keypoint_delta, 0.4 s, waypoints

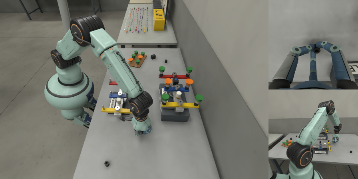R 14 686 337, 1 100 -1, 61 0 79, 11, tips 0 -4 146, 16 9 146, -16 9 146. Base. Camera 723, -2 73 69, 100 3 0

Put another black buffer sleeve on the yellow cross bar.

R385414559505499510492499492t500502499i496498498m505498498 B500500500
